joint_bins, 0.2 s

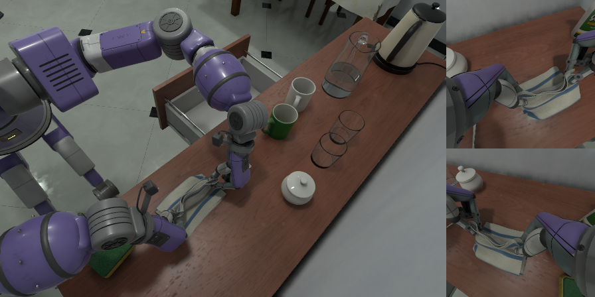R joints 124 3 -81 72 -96 69 -102, 546 193 891, -43 46 -78, 90 12 -43, 0, tips 15 38 125, 16 52 126, 7 45 63, -10 43 56. L joints -25 120 53 78 123 -70 18, 544 327 890, -45 -36 -81, -88 5 47, 0, tips 16 -37 126, 19 -51 126, 7 -45 63, -10 -43 56. Torso joints 280. Camera 728 101 1545, -32 41 -85, 70 71 8

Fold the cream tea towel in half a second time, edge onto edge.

127 124 128 117 132 131 123 0 128 128 128 128 128 128 128 128 128 128 128 128 123 135 128 119 132 124 125 0 128 128 128 128 128 128 128 128 128 128 128 128 128
